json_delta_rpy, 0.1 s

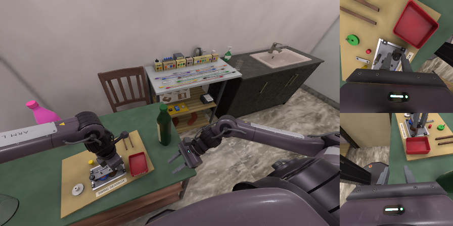R 320 -132 91, 1 77 -64, 100 -1 0, 40. L 433 93 71, 0 0 -100, -93 -37 0, 27. Base. Camera 128 -33 664, 62 -27 -73, -40 -92 0

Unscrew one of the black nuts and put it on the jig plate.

{"left": {"position": {"x": 0.0, "y": -0.3, "z": 0.2}, "rotation": {"roll": 0.0, "pitch": 0.0, "yaw": -12.8}}}
